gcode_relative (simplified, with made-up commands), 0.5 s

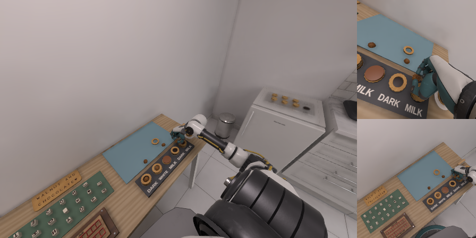R 443 -366 56, -4 23 -97, 99 16 0, 8, tips 18 30 107, 18 61 108, 6 44 65, -10 42 57, -22 41 52. Base. Camera 61 -61 661, 58 -49 -65, -64 -77 0

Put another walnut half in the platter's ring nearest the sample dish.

G91 G1 X-14.3 Y-29.2 Z-21.4 A0.4 B-0.4 C-0.5 S0.0
